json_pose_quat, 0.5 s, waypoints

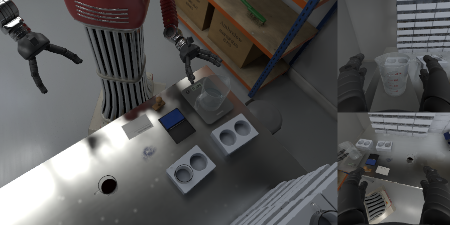R 425 -50 371, 35 66 -66, 86 -51 -5, 126, tips 18 -74 147, 18 74 147, -18 74 147, -18 -74 147. L 177 444 182, 70 71 -4, 71 -70 -6, 126, tips 18 74 147, 18 -74 147, -18 -74 147, -18 74 147. Camera 863 338 1098, -45 -2 -89, -15 99 5
{"right": {"position": [0.425, -0.050, 0.371], "rotation": [0.223, -0.797, -0.445, -0.344], "gripper": 0.126, "thumb": [0.018, -0.074, 0.147], "index": [0.018, 0.074, 0.147], "middle": [-0.018, 0.074, 0.147], "ring": [-0.018, -0.074, 0.147]}, "left": {"position": [0.177, 0.444, 0.182], "rotation": [0.286, -0.675, -0.256, -0.629], "gripper": 0.126, "thumb": [0.018, 0.074, 0.147], "index": [0.018, -0.074, 0.147], "middle": [-0.018, -0.074, 0.147], "ring": [-0.018, 0.074, 0.147]}}

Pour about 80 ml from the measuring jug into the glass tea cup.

{"right": {"position": [0.426, -0.050, 0.371]}, "left": {"position": [0.168, 0.433, 0.113], "rotation": [0.244, -0.725, -0.315, -0.562]}}
